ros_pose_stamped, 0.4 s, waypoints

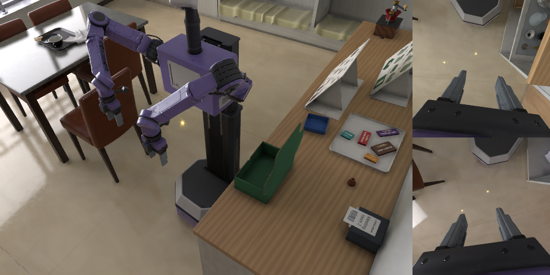R 403 -212 187, 1 1 -100, 0 100 1, 59. L 442 123 187, 0 0 -100, -1 100 0, 59. Base. Camera 940 886 1174, -51 -49 -71, -65 76 -6
right_pose: {position: {x: 0.4026, y: -0.2116, z: 0.1872}, orientation: {x: 0.001, y: 1.000, z: 0.003, w: 0.003}}
right_gripper: {position: 0.0595}
left_pose: {position: {x: 0.4417, y: 0.1227, z: 0.1873}, orientation: {x: -0.003, y: 1.000, z: -0.002, w: 0.001}}
left_gripper: {position: 0.0595}
base: {forward: 0.0000, left: 0.0000, turn_left: 0.000}

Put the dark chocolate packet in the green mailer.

right_pose: {position: {x: 0.4035, y: -0.2116, z: 0.1868}, orientation: {x: 0.001, y: 1.000, z: 0.003, w: 0.002}}
left_pose: {position: {x: 0.4426, y: 0.1228, z: 0.1868}, orientation: {x: -0.003, y: 1.000, z: -0.002, w: 0.000}}
base: {forward: -0.1111, left: 0.0000, turn_left: 0.001}
